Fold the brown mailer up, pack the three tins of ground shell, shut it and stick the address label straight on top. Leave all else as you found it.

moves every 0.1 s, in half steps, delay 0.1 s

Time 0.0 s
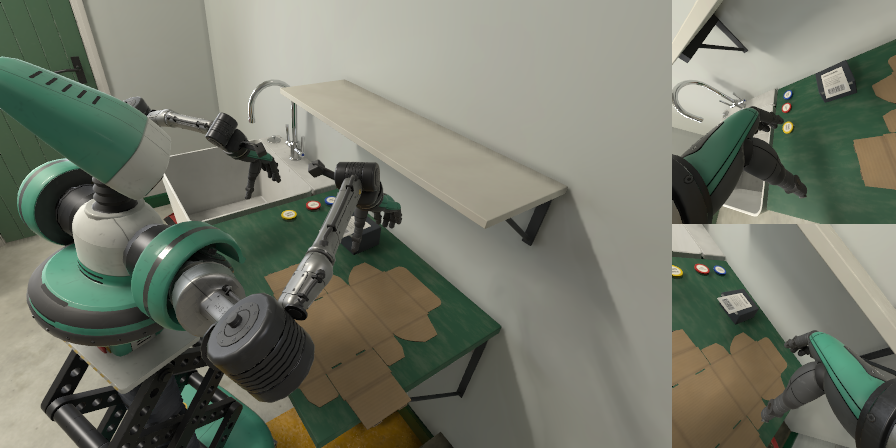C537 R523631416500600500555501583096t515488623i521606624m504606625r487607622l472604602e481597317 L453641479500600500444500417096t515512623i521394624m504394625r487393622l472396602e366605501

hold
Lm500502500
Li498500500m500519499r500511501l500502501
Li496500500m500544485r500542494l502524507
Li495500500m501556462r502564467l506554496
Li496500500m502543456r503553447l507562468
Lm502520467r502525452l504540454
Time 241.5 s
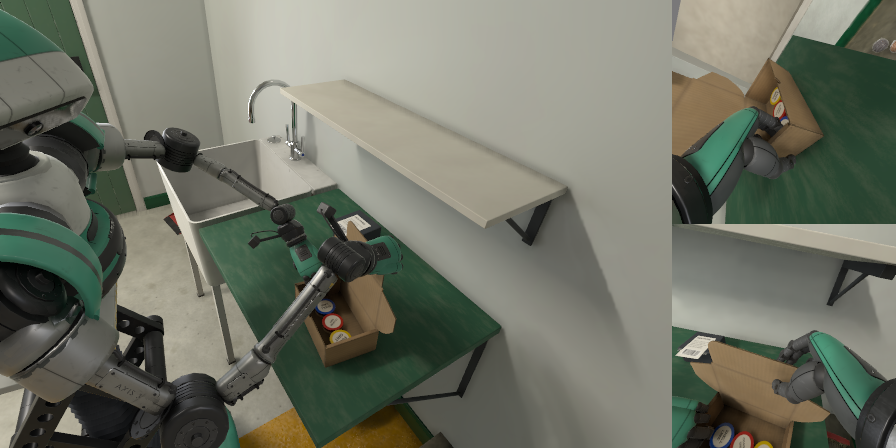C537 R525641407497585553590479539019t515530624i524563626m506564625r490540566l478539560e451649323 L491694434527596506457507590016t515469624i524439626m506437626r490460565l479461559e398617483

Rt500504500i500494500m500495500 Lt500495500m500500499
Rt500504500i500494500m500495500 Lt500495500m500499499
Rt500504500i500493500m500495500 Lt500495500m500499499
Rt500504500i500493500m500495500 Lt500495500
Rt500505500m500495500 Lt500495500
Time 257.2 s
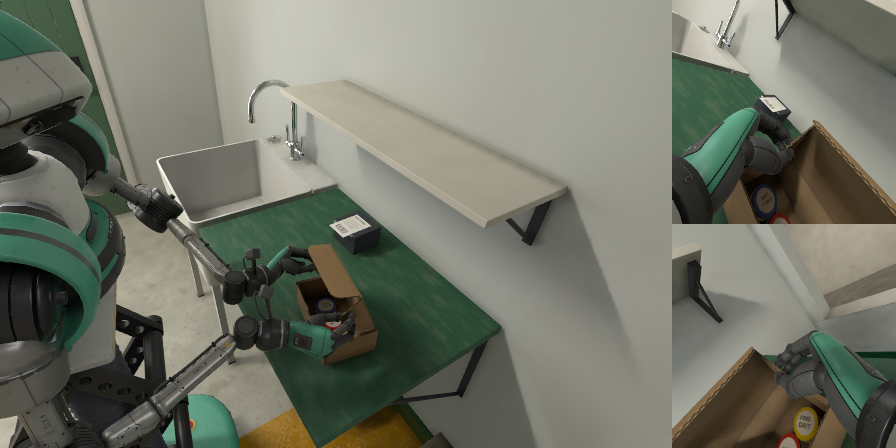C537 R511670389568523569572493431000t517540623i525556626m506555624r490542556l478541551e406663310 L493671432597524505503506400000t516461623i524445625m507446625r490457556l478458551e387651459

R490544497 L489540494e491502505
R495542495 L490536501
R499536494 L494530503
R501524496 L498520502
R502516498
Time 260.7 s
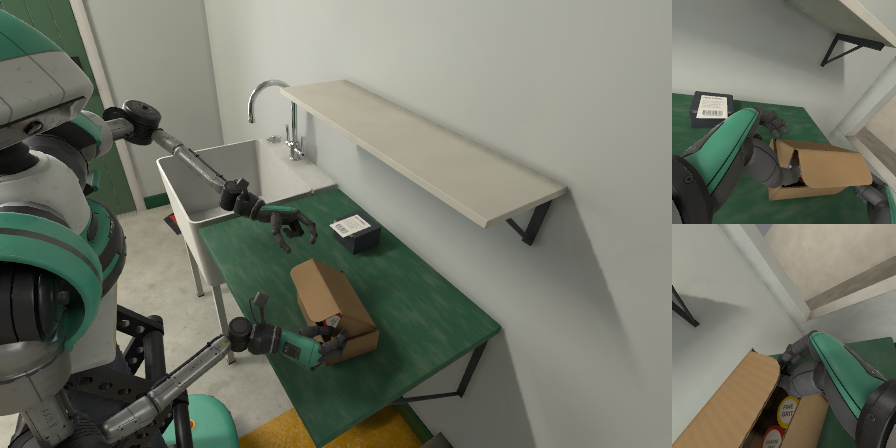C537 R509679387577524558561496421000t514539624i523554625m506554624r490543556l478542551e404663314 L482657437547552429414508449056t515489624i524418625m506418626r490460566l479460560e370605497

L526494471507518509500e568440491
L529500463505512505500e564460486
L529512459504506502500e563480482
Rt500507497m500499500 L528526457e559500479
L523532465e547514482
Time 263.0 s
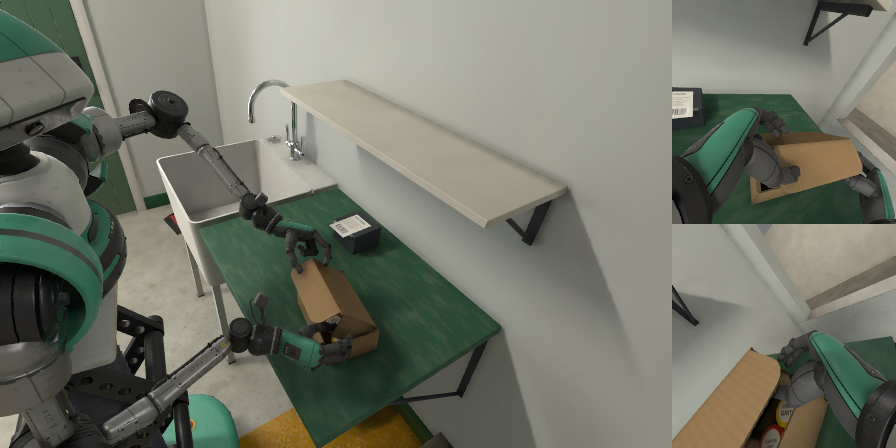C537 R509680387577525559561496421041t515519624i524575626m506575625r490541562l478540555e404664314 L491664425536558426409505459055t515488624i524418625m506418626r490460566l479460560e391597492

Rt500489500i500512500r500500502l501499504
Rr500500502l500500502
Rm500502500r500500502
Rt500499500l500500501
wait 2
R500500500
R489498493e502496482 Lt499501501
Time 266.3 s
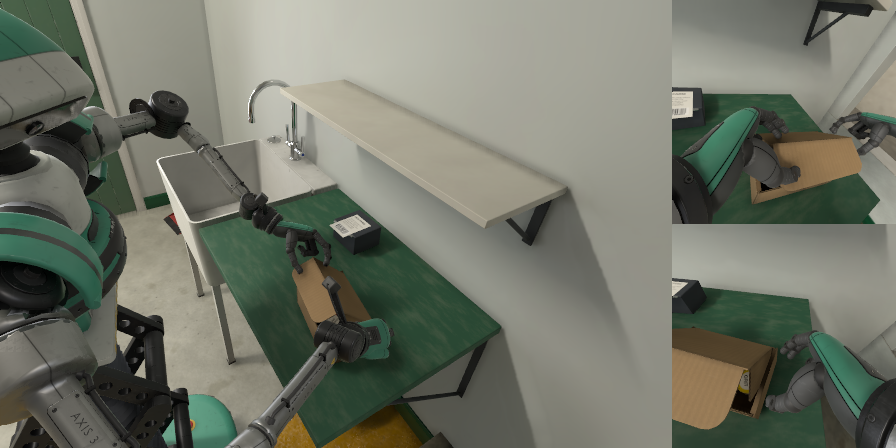C537 R519676381480587545594505533070t515504624i524589626m506589625r490540566l479539560e459618281 L491664425536558426409505459055t515489624i524418625m506418626r490460566l479460560e391597492

R480524528500504500500
R482532528
R492532517
R497532506 Lt499500501
R498530500
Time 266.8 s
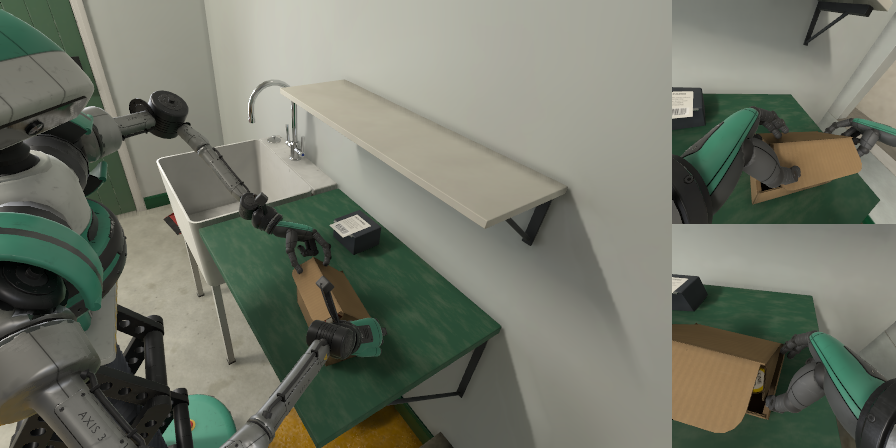C537 R516681386480587546595505531070t515504624i524589626m506589625r490540566l479539560e459622284 L491664425536558426409504459055t515489624i524418625m506418626r490460566l479460560e391597492

R498518498 Lt498500500
hold
R498516500 Lt499500500
Ri498500500
hold
Rt498502501 L506506503502500496500t500500499
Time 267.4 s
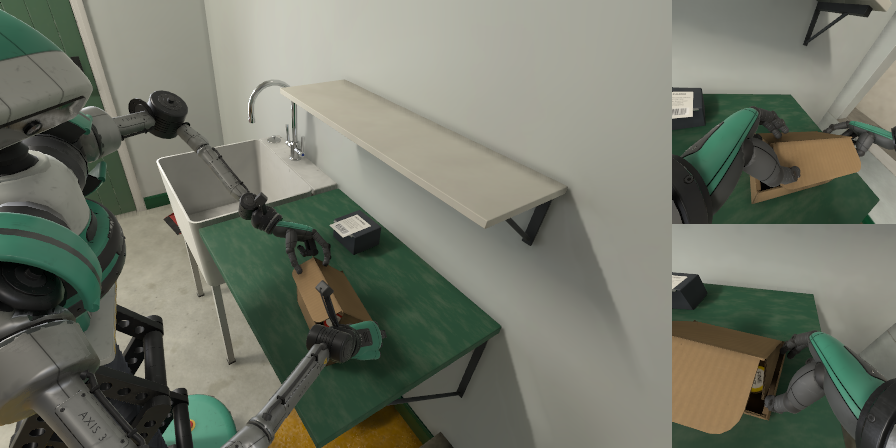C537 R516683386480586546595505531071t516503624i525589626m506589625r490540566l479539560e458623285 L490663424536558426409505459056t515489625i524418625m506418626r490460566l479460560e391597492

L511516506506502487500
L513524508508502483500t500499499
Rt497502500i498500499 L513526508506502485500
Rt498503500i499499500m500498500 L511522507503500490500
Rt499507500i499497500m500496500r500501498l500500498 L513520508t498498500
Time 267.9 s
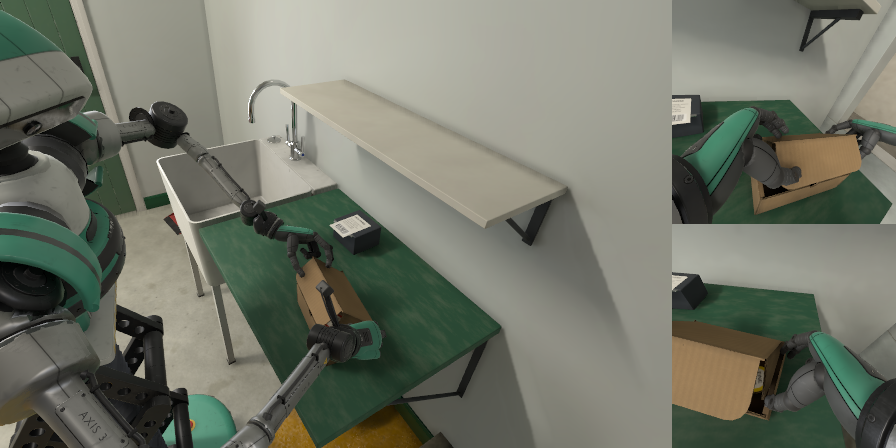C537 R516683386480586546595505531070t516504625i524589625m506589625r490540566l479539560e459623285 L493667425540557428409515461057t516490624i524418625m506418626r490460566l479460560e390605492

Rt499510500i500495501m500495500r500500497l501500497 L513518506t497498500
Rt499509500 L513520506t496498500
Rt499507500i499496500m500500499r500500497l501501497 L509522505t496497500
R498516502t498505500i499497500m500502500r500500497 L507522505502500496500t495497500
Rt498503500i499498500m500503500l500500498 L502522502505500491500
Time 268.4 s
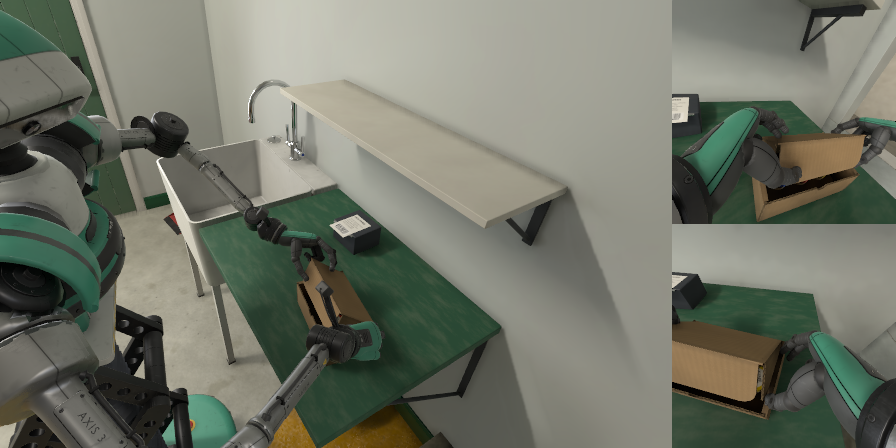C537 R516683386480586546595505531065t517506625i524588625m506585625r490540562l479540556e458623285 L495672426541557429409517461057t517490624i524418625m506418626r490460566l479460560e390612490

Rt498501500r500501499l500500499 L496524499508500483500t495496500m500500499
Ri499500500m500502500r500501500 L490526497509500477500
Rt499500500r500501501l500500501 L488526496511500475500t495495500
Rt499499500r500500502l500500502 L486524496511500475500
Ri500501500r500500502 L484518496511500477500m500502500
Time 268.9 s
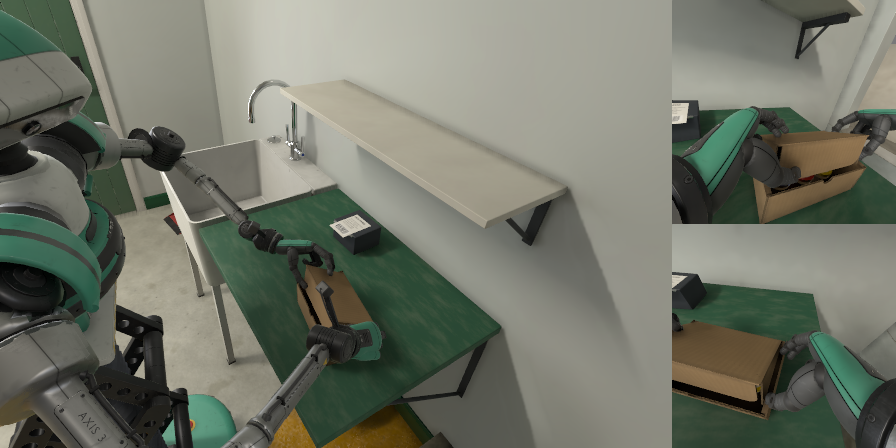C537 R516683386480586546595505531066t516507625i524588625m506588625r490541561l479540555e459623285 L493676426549555432413532463057t515489624i524418625m506416625r490460566l479460560e385621488

Rr500500502l501500502 L483514494509500479500
L483512492509500479500m500504500
Rm500501500r500500501 L485510492m500505500
Rl500500501 L489508494497500506500m500506500
R496510501r500499501 L492506497491500519500t497502500
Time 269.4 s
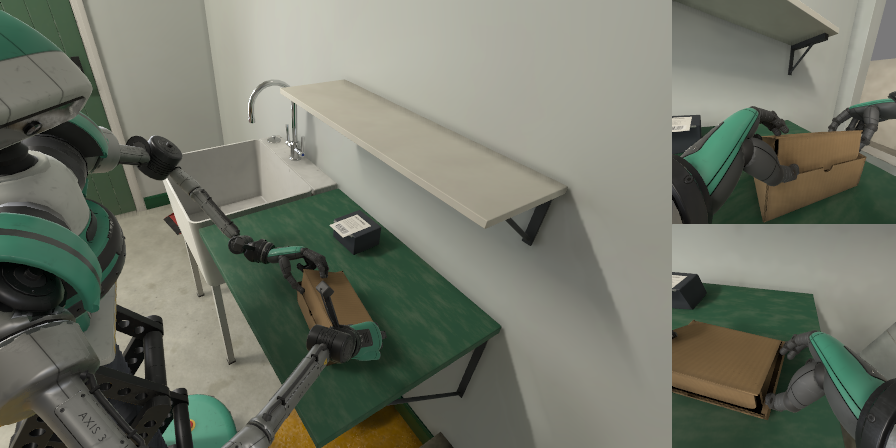C537 R516683386480586546595505531067t517506624i524588625m506588625r490541564l479540558e459623285 L490678425559550436420550466053t515484624i524418625m506413626r490460566l479460560e383626486

R496498501 L492504497488500527500t497503500m500509499
R498486498t498499500 L490506497488500527500t498504500m499510499
R503474492 L487510494489500523500t500504500m499511499
R508466483t499498500r500500501l500500501 L485514492489500523500t503502500
R512462473 L485514492489500525500m498508499
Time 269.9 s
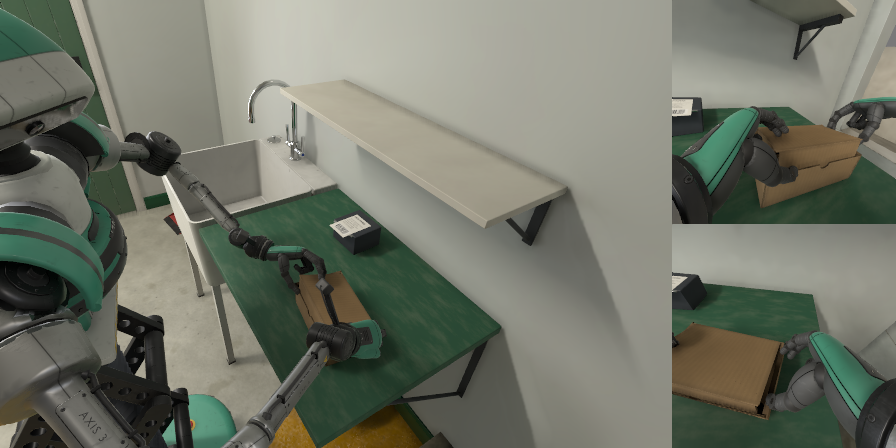C537 R516681385480587546595505531068t515506625i524589625m506589625r490540565l479540558e458622283 L488679424550554432413532462055t512487624i524418625m507417625r490460566l479460560e381623488

R511468475 L489512494488500527500
Rr500500501 L494514497488500527500
R500496498 L498512500491500523500m499503499
L500512500493502519500
R500500500 L498496504494502513500m499501500
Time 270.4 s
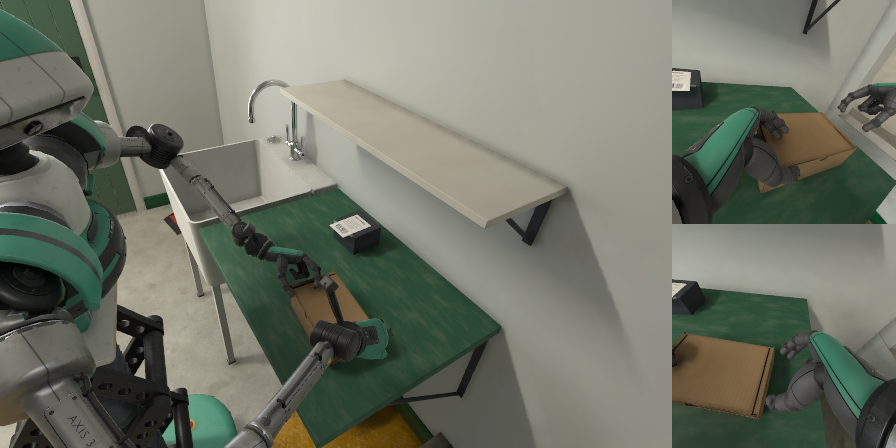C537 R518675381480587546595505531069t515504625i524589625m506589625r490540566l478540559e458618280 L485682422538557427409510460053t515488624i524418625m506422625r490460566l479460560e384618490

L493472511m498500500
L489452523m498500500
L487442535m500497501
L486458532m501496501
L491476519
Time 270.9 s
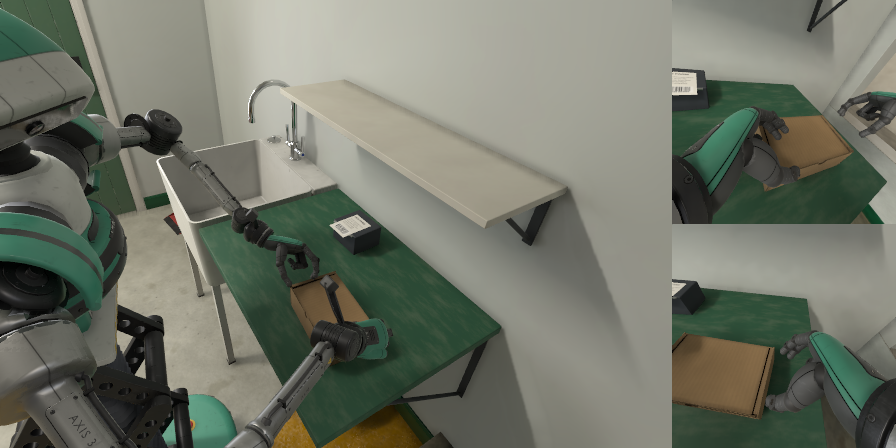C537 R518675381480587546595505531069t515504625i524589625m506589625r490540566l478540559e458618280 L483675426534557426408504461053t515488624i524418625m505421625r490460566l479460560e383608493

hold
hold
hold
hold
R498496502504482488500t500502500i500497500m500497500 L526486513520492482500t500497500i500503500m500503500
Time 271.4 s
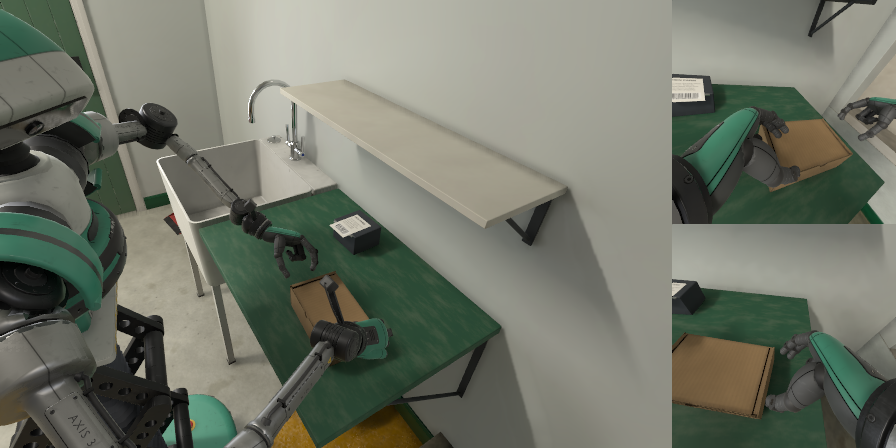C537 R518675381480587546595505531069t515504625i524589625m506589625r490540566l478540559e458618280 L482672429534557426408504461055t515488624i524418625m506418625r490460566l479460560e381606495

R494494503505462476500t500504500i500495500m500495500 L553472529541484465500t500491500i500508500m500508500
R494496503506452471500i500495500m500495500 L565464545553476461500t500488500i500512500m500512500
R494496503506452471500t500504500i500495500m500495500 L559470558554470469500t500498500i500501501m500501500
R494494503506452471500t500504500i500495500m500495500 L547476575557466479500t501494499i500502500m500502499r500500498l500500499
R494494503504450468500t500504500i500495500m500495500 L533484587558462489500t500498500i500503500m500504500r499500500l500501500
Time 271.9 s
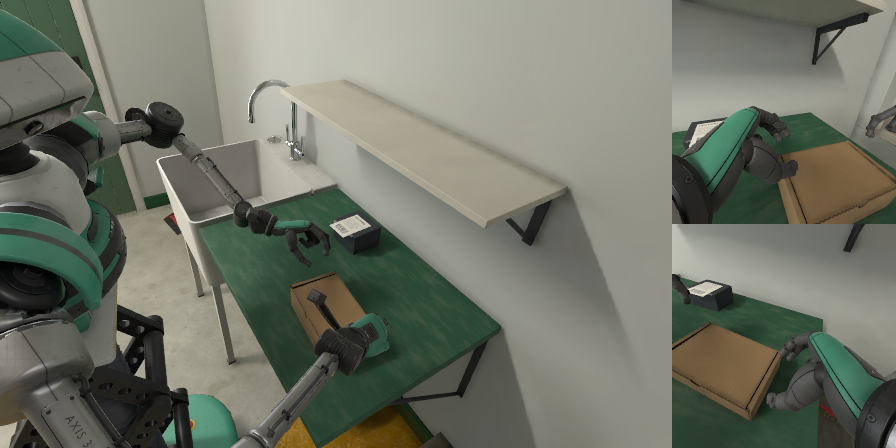C537 R517674382483588544581488557060t515508625i524584625m506584625r490540566l478540559e457617279 L494666438558566453419538455037t515479624i524427625m506427625r490460566l479460560e387604493

R491494505504448468500t500504500i500495500m500495500 L515490599557458499500i500506500m500505500r499500500
R491496505506448469500t500504500i500495500m500495500 L501498601554458507500t500498500m500504500r500500501
R494496503505458474500t500504500i500495500m500495500 L487506585543464512500t500497500i500501500m500501500e498508500
R496498503505468480500t500504500i500495500m500495500 L482510564530472516500t501492499i499503499m500503499r500499498l500499498e469548504
R496496501504472482500t500504500i500495500m500495500 L477512553522478517500t499500500i500501500m500501500r500499500l500499500e445586501
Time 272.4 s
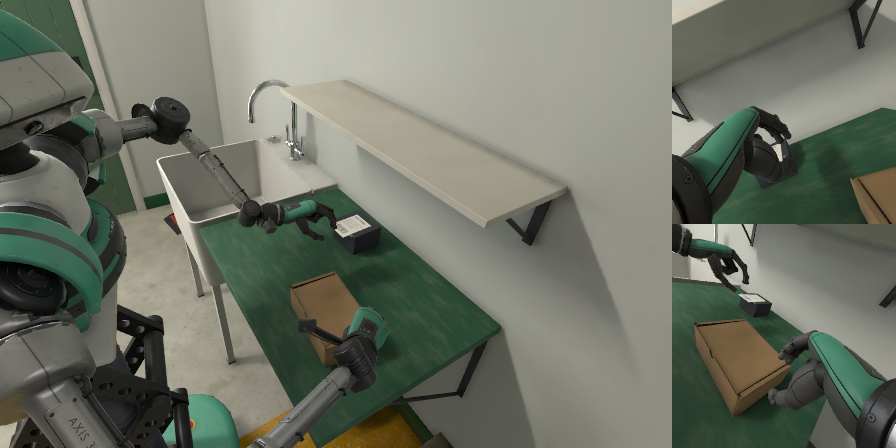C537 R515673383488590541546468583047t515514625i524576625m506576625r490540566l478540559e457621281 L499665463565575507435561455031t515476624i524431626m506430625r490460566l479461560e391601492

R494496503502472482500t500504500i500495500m500495500 L477514555522478517500t500501500e444590495
R494496503503466478500t500505500i500495500m500495500 L478522560524478515500r500500501e471562488
R494496503505458474500t500505500i500495500m500495500 L489534555525480511500i500499500l501501500
R494496503506452472500t500505500i500495500m500495500 L514550546523488495500
R494498503506454472500t500505500i500495500m500495500 L534564535519496480500
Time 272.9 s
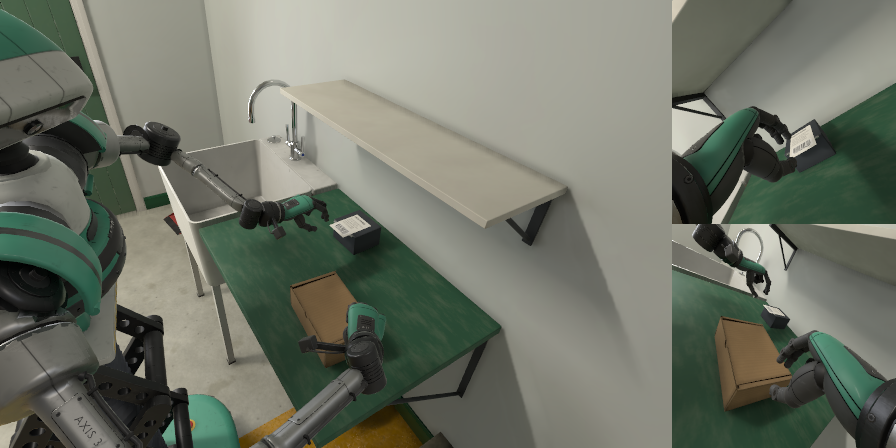C537 R514672383492591541514460591033t515520625i524568625m506568625r490540566l478540559e457625285 L493670478551579534435561455028t515475624i524432626m506431625r490459566l478461560e383617490

R496498503502470482500t500505500i500495500m500495500 L530546518510502481500
Rt500506500i500495500m500495500 L513518506
Rt500506500i500495500m500495500
Rt500506500i500495500m500495500
Rt500505500i500495500m500495500
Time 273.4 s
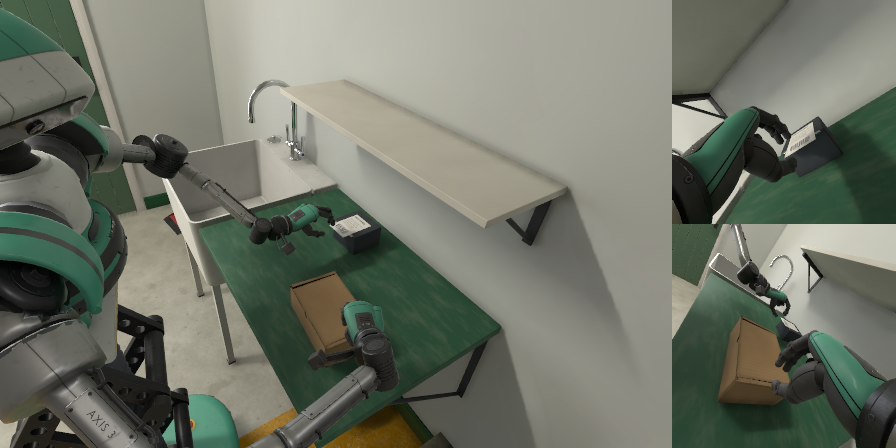C537 R513672384495591542488458590018t515528625i524561626m506561625r490540566l478540559e459627289 L499679484558571541442571459029t515475624i524431625m506431625r490459566l479461559e387624486

Rt500506500i500494500m500495500
R502500500t500506500i500494500m500495500
R502502500t500506500i500494500m500495500 L500500500
Rt500506500m500496500
Rt500506500
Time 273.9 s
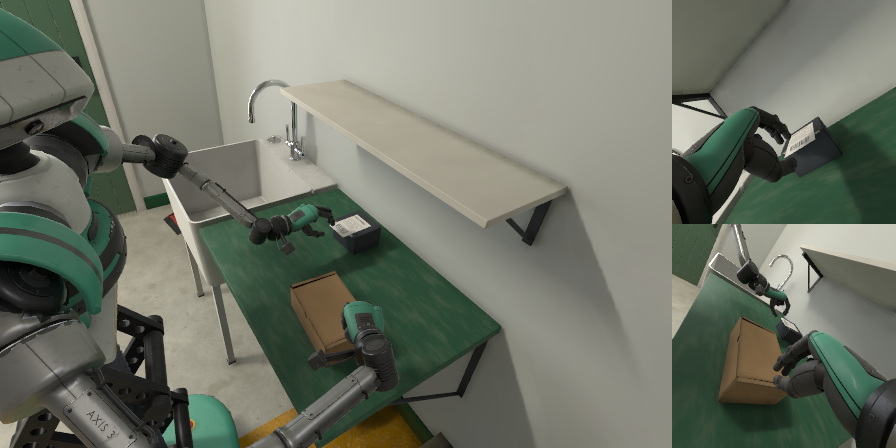C537 R513672384495591542489458590002t515536625i524553626m506553626r490540566l478540559e459627289 L499679483558571541442571459029t515475624i524431625m506431625r490459566l479461559e387624486

Rt500503499
Rt500505498i499497499m500497499r500500499
Rt500508497i499496498m500496498r500500497l501500498
Rt501510496i498495497m499495497
Rt500504499i499498499m500498499r500500497l501500497 L508510503
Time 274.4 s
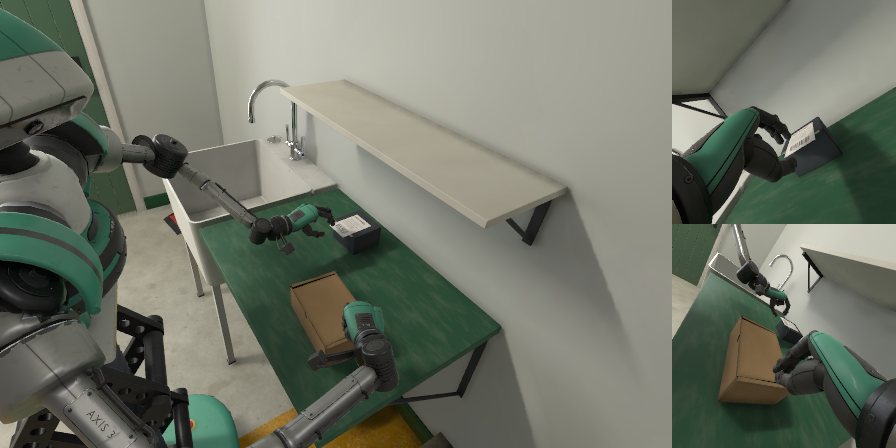C537 R513672384495591542489458590000t515541624i524550625m507550625r490540565l479540558e459628289 L499679483558571541442571459029t515475624i524431625m506431625r490459566l479461559e387624486

Rr500500497 L525526511
Rl500500498 L536534519
Rr500501498l500501498 L539524523
L537512525
L533502524
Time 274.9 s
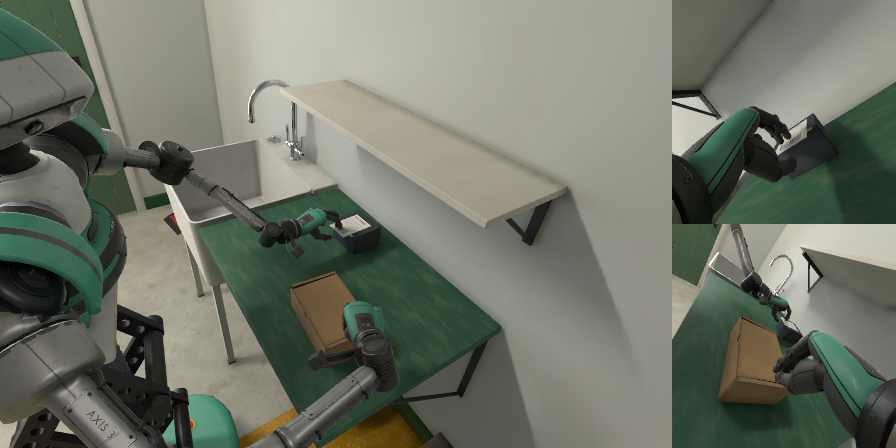C537 R513672384495591542489458590000t515541624i523550625m507550625r490540561l479540555e459628289 L506684487558571541442571459029t515475624i524431625m506431625r490459566l479461559e392626482

L524500517
L511498507
hold
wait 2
Lt500498500i500503500m500502500
Lt500496500i500505500m500504500
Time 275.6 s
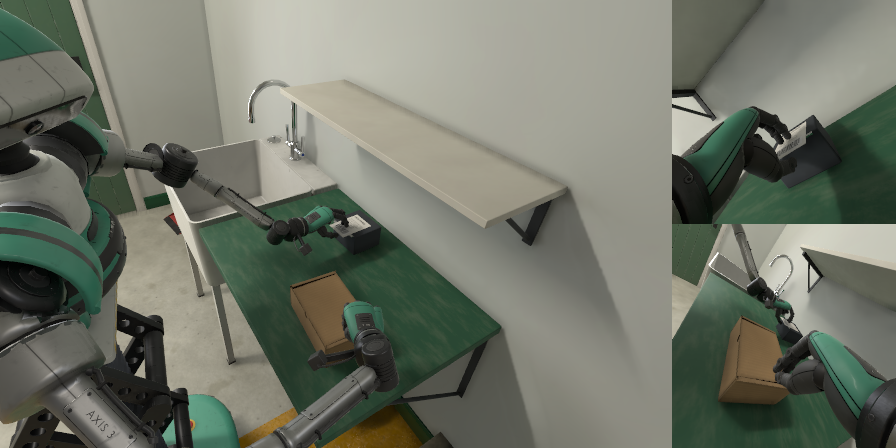C537 R513672384495591542489458590000t515541624i523550625m507550625r490541561l479541555e459628289 L510685490558571541442571459029t515475624i524431625m506431625r490459566l479461559e396627479

Lt500496500i500505500m500505500
Lt500496500i500505500m500505500
Lt500496500i500505500m500505500
Li500505500m500505500
Lt500497500i500505500m500505500
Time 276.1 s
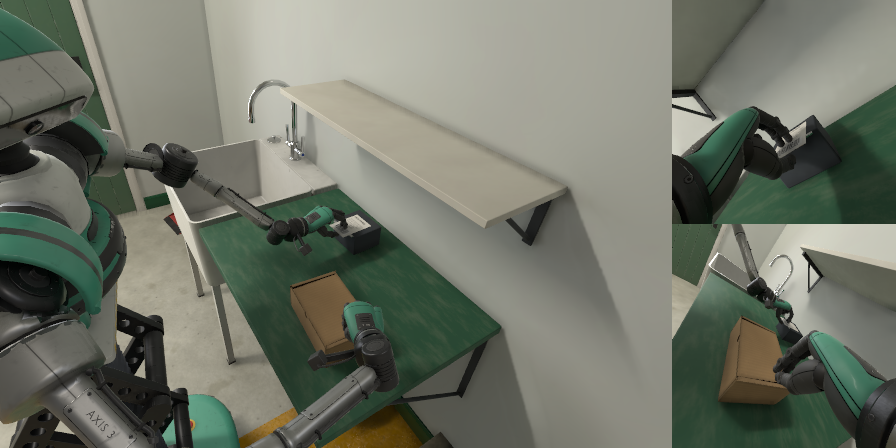C537 R513672384495591542489458590000t515541624i523550625m507550625r490541561l479541555e459628289 L510685490558571541442571459017t515470624i524438626m506438625r490459566l479461559e396627479

Lt500496500i500505500m500505500
Li500506500m500505500
Lt500496500i500506500m501500500
Lt500499499i500502499m500501499
Lt500494498i499503498m500503498r500500499
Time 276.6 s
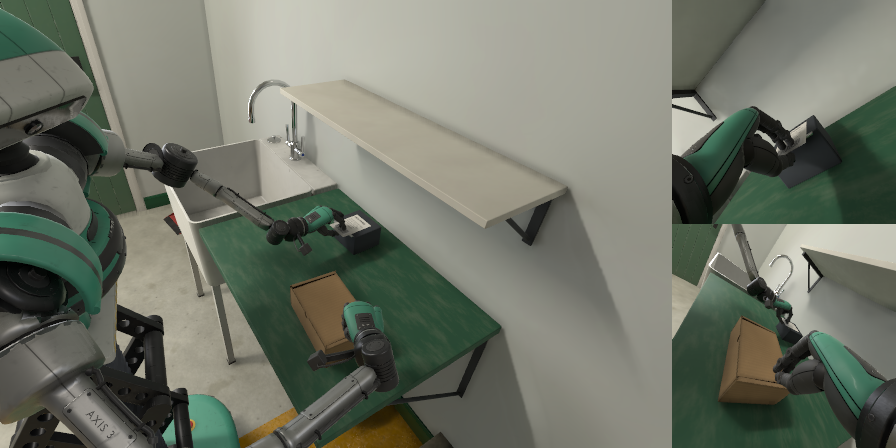C537 R513672384495591542489458590000t515541624i523550625m507550625r490541561l479541555e459628289 L510684490558571541442571459009t515467625i524444626m506442626r490459566l479461559e395627479

Lt500493498i499504498m499504499r500500497l500499498
Ll500500498
Lr500500497l500500497
Lr500499497l500500498
Lm500504498
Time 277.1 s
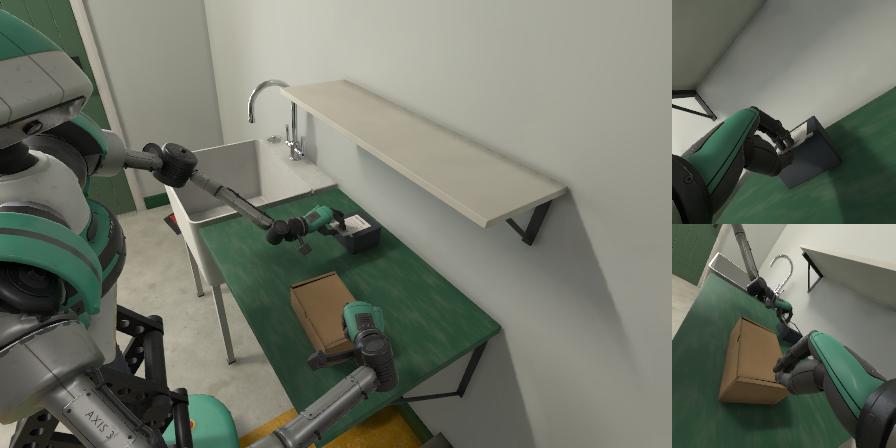C537 R513672384495591542489458590000t515541624i523550625m507550625r490541561l479541555e459628289 L510684490558570541443571459005t515464624i524444626m506443626r490459562l479461556e395627479

Ll500499499
Li499504498
L498496500t501494498i499505498r500500499l500499499
L494488497t501493498m500505498r500500498l500499498e497488510
L493482495t501493498i498506498m500506498r500499498
L489480493t500494498i498507498r500499498l500499498
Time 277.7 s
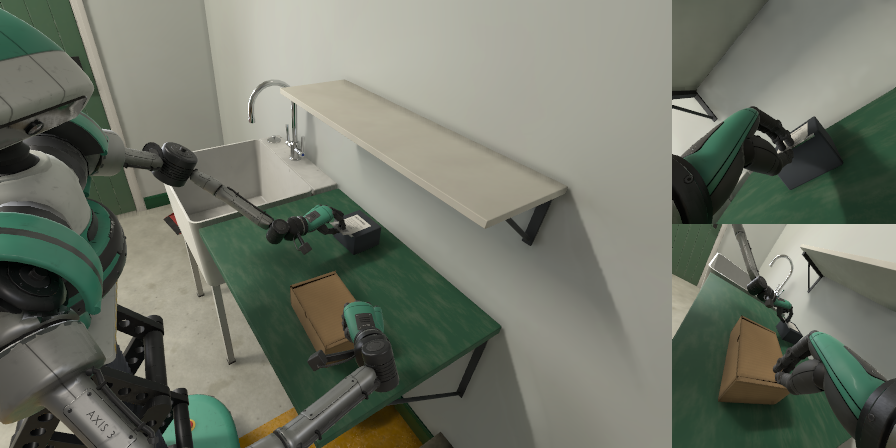C537 R513672384495591542489458590000t515541624i523550625m507550625r490541561l479541555e459628289 L510683490558570541442571459000t516461623i524446625m506445624r490459560l478460555e395626480

R498498498 L485472488t500493498i498507498m499505498r500499498
L485462490t500492497i499506498r500499498l500499498
L487454490t501492497m499504498r500499498
L485452490t501491497
L483448488
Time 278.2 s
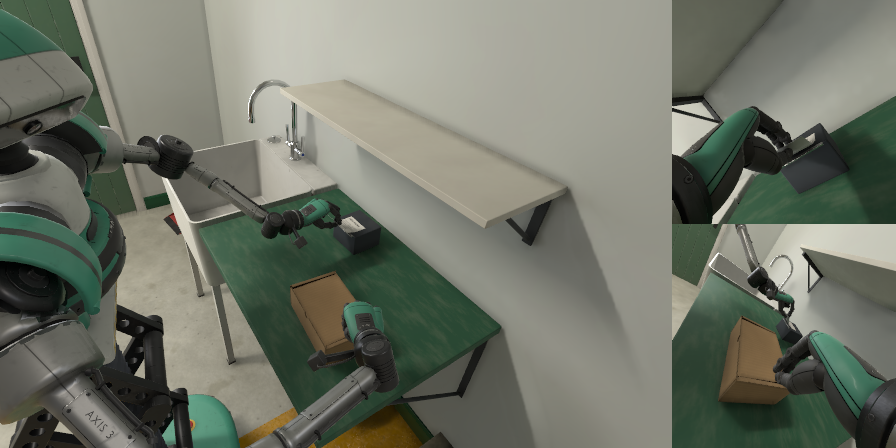C537 R513672384495591542489458590000t515541624i523550625m507550625r490541561l479541555e459627289 L507675488558571541442571459000t515460623i523449625m506447624r490457557l478458552e392623484

L479446487
L483442488e483472520
L486446484500504498500t500492497
L484464454503526494500
L476486418504548488500
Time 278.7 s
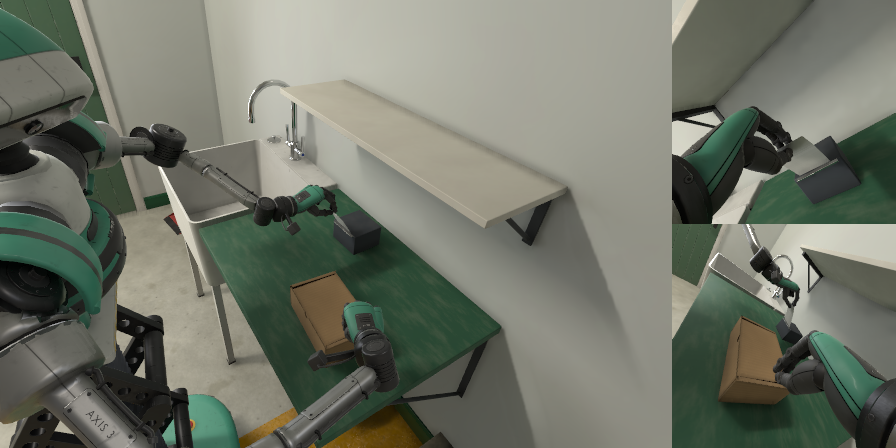C537 R513672384495591542489458590000t515541624i523550625m507550625r490541561l479541555e459628289 L502661484559570540442571460000t515459623i523448625m505447624r490457556l478458551e387617489

L473500398504560486500
L475502398504564486500
L480500403502564486500
L483502409500564486500e483498506
L489504414500562488500
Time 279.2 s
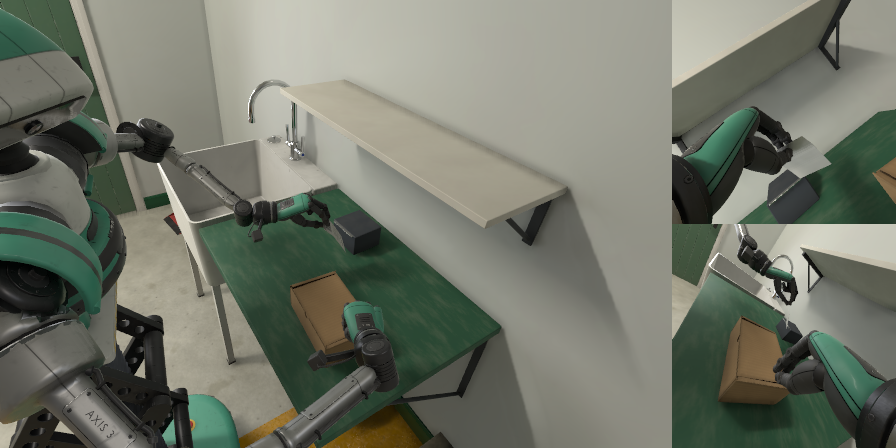C537 R513672384495591542489458590000t515541624i523550625m507550625r490541561l479541555e459628289 L497659461578562510439579491000t515459623i523449625m505448624r490457556l478458551e377616493

L492504420499562490500
L498504425499562492500
L501504432499560492500e545482494
L506504436499560494500
L512504441501562496500
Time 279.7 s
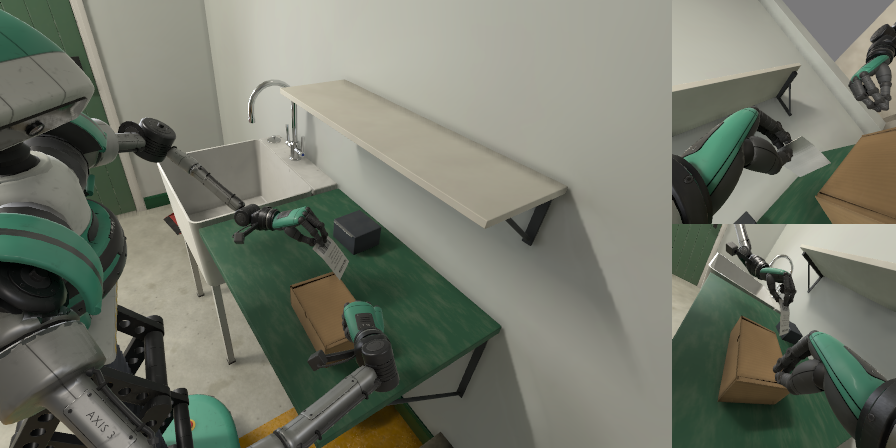C537 R513672384495591542489458590000t515541624i523550625m507550625r490541561l479541555e459628289 L495659439578554468450584520000t515459623i523449625m505448624r490457556l478458551e380615492

L515514445500562498500
L517522450498562498500
L516532458496560499500
L517534464494556499500
L511526475496540499500
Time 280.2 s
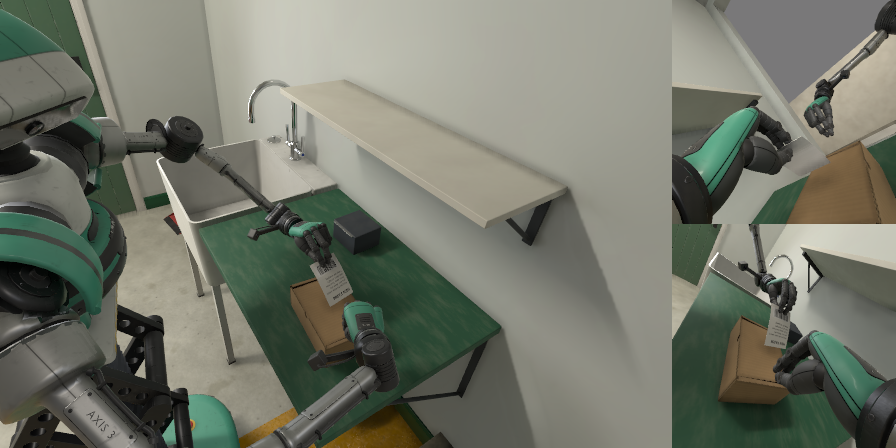C537 R513672384495591542489458590000t515541624i523550625m507550625r490541561l479541555e459628289 L498663425553550432470586541000t515459623i523449625m505448624r490457556l478458551e403611483

hold
L500500500
hold
Lt499492497
L502500500500500500500
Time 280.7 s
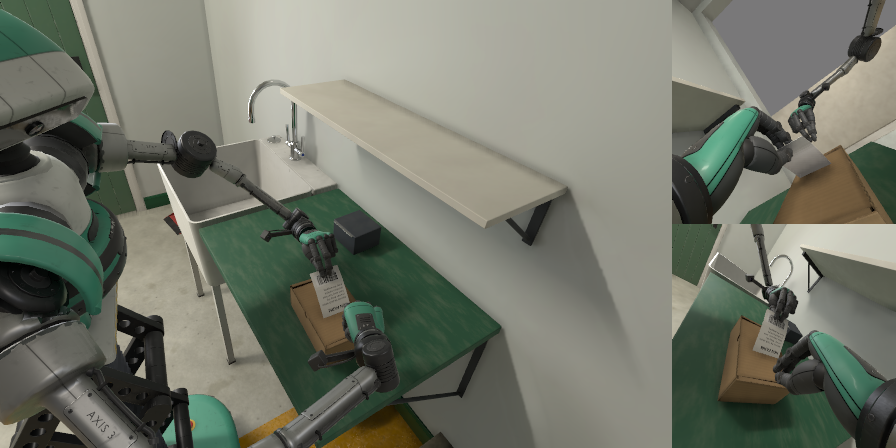C537 R513672384495591542489458590000t515541624i523550625m507550625r490541561l479541555e459628289 L499667421540549423478587544000t515459623i523449625m505448624r490457556l478458551e411615473

hold
R496502518 L500514498
R487504541 L498534498500498500500
R482506558e511506524 L496546498500496500500
R482510560 L498546500502498500500e508524473
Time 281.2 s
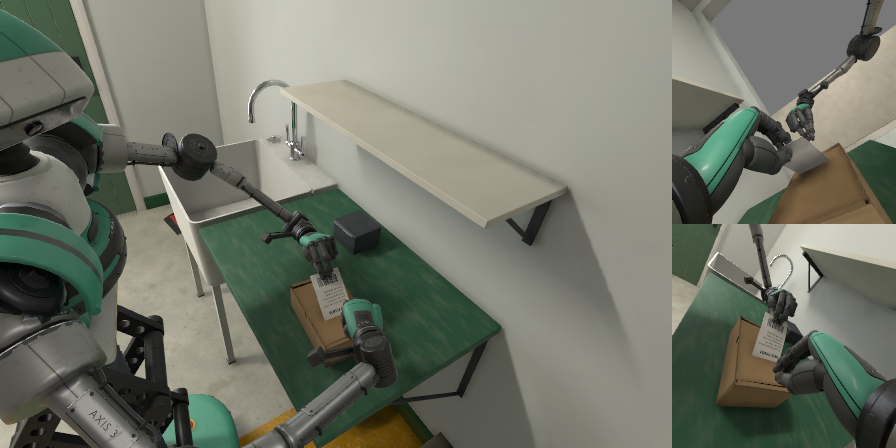C537 R512673387494591542489458590000t515541624i523550625m507550625r490541561l479541555e459629291 L499670421540549423478587544000t515459623i523449625m505447624r490457556l478458551e412617471

R485518557 L500540502506500503500
R485526555 L499534504508500503500
R489530541 L498524504508498503500
R491532525 L498510502504500502500
R494530511
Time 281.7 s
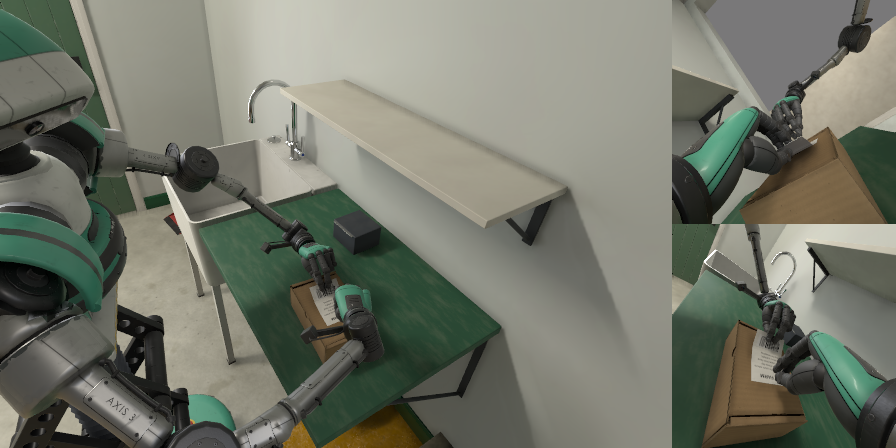C537 R509678401494591542489458590000t515541624i523550625m507550625r490541561l479541555e461632299 L498680422540553425476585547000t514459623i523449625m505447624r490457556l478458551e413622467

R498526504 L498500500500500500500
R500520500
R498518500t500506498i499497498m499497498l500499500
R498518502t501508497i499495498m499495497r500501498l500500499
Rl500501498
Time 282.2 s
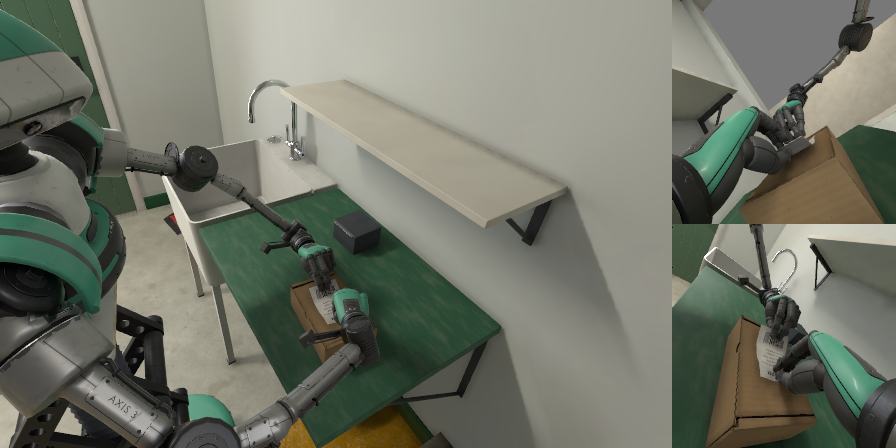C537 R508682402495590542489457590000t515544623i524551626m507551625r490541561l479541555e461634301 L498680421540553426475585547000t514459623i523449625m505448624r490457556l478458551e413622467

Rt501506498r500501497l500501498
Rm499495498l500501498
Rr499501498
Rt500504498l500500499
Rr499501499l500500499
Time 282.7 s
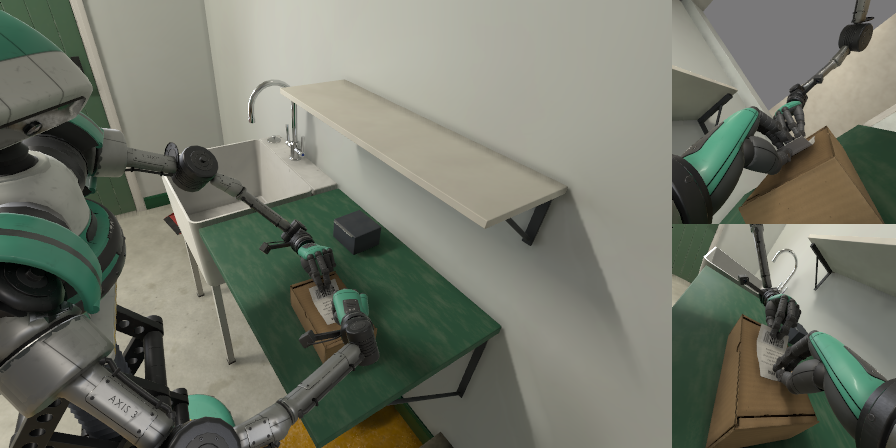C537 R508683402495590542489457590000t516546623i524552626m506551625r490542557l478542552e461634301 L498680421540553426475585547000t514459623i523448625m505448624r490457556l478458551e413622467

Rr500501499 L504500502
Rm500496498
hold
hold
hold
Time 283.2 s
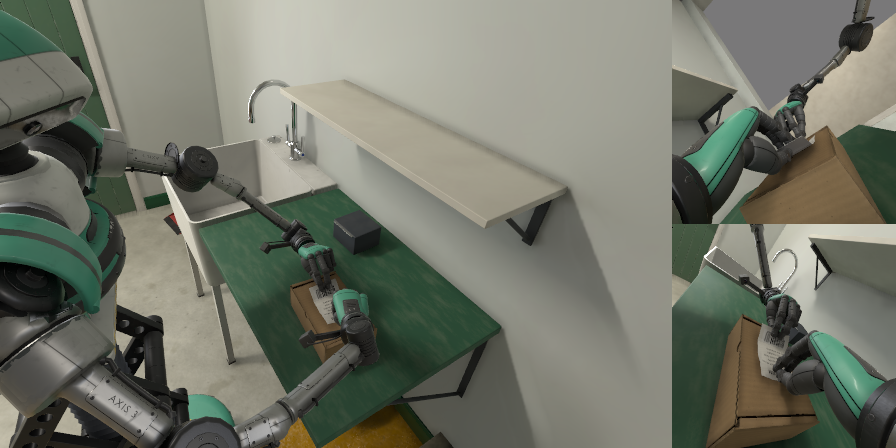C537 R508683403495590542489457590000t515546622i524551626m505550625r490543556l478542551e461634302 L498680422540553426475585547000t515459623i523449625m505448624r490457556l478458551e413622467

R498516500t501505499i498494498m500495498 Lt499495498i499503499m500502499
R498518500 Lt500499500i500501500m500501500
Lt500501500i500499500m500499500
R498520502 Lt500502500i500498500m500498500
Lt500502500i500497500m500497500
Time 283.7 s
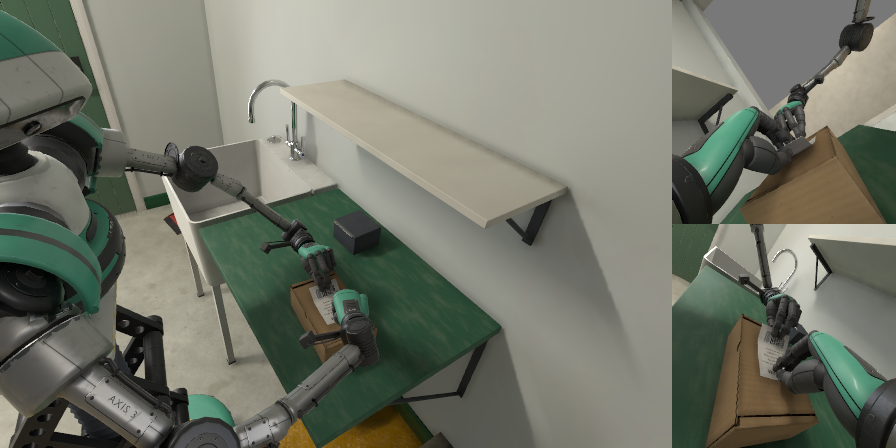C537 R508683402495590543489457590000t516546622i524552626m505551625r490543556l478542551e461634301 L498679422540553426475585547000t514460623i523448625m505447624r490457556l478458551e413622466

Lt500503500i500497500m500497500
Lt500509500i500491500m500492500r500501502l500500501
Lt501511501i500491500m500492501l501503503
L504502502t501512501m501493501r500503504l500501503
Lt502510502i501496501m501496501r500503504l501502505
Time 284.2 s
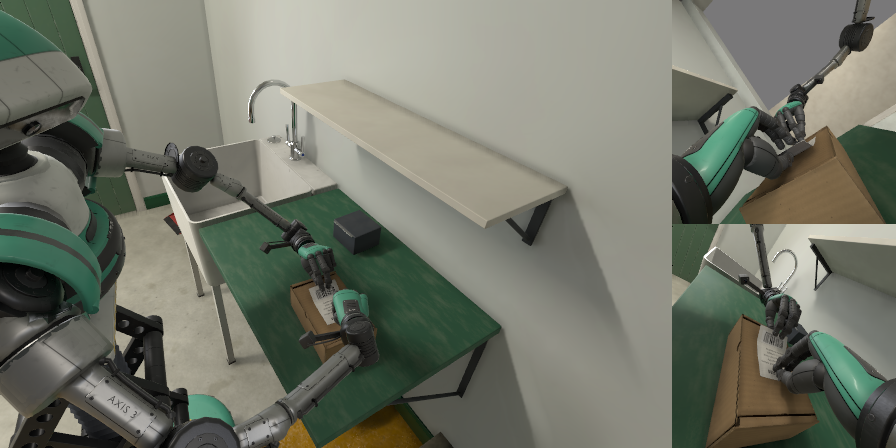C537 R508683402495590543489457590000t516546622i524552626m505551625r490543556l478542551e460634302 L498680422540553426475585547013t514468623i523440625m505440624r490458558l478459553e413622466

L501500504r500503504
L497498510t501507501r500501503l501501504
L494498515t501506501r500500502
L491500521r500500502l500500502
L488498529r500500502
